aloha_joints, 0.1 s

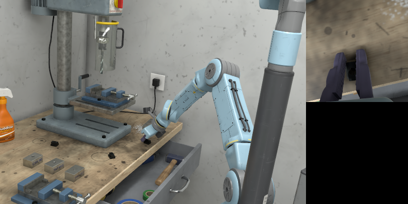R joints 34 48 21 94 31 16 103, 691 -159 20, 57 18 -80, 30 -95 1, 17. Torso joints 533. Base. Camera -382 773 642, 71 -63 -30, -64 -76 9
[0.587, 0.837, 0.360, 1.641, 0.535, 0.272, 1.797, 0.23, 0.533, 0.000, 0.000, 0.000]

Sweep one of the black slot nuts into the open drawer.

[0.663, 0.824, 0.402, 1.679, 0.466, 0.359, 1.687, 0.23, 0.533, 0.000, 0.000, 0.000]
